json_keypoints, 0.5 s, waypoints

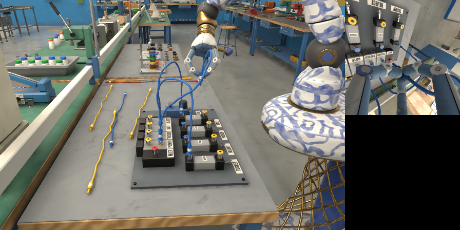R 438 -20 1058, 15 67 -72, 27 67 69, 7, tips 0 -10 129, 11 3 133, -12 6 132. Base. Camera 566 752 1309, -4 -89 -45, -100 4 -1
{"arm": {"points": [419.4, -101.0, 1144.7, 434.3, -29.3, 1048.6, 441.7, -11.0, 1067.2], "thumb": [0.0, -9.6, 129.2], "index": [10.9, 3.1, 132.5], "middle": [-12.4, 5.6, 132.2]}, "base": [0.0, 0.0, 0.000]}

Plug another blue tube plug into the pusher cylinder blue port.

{"arm": {"points": [390.5, -91.0, 1041.3, 449.3, -37.9, 950.5, 460.9, -30.0, 964.8], "thumb": [0.0, -8.5, 128.9], "index": [2.6, 0.8, 126.5], "middle": [-4.9, 3.2, 127.2]}, "base": [0.1, -0.1, 0.000]}
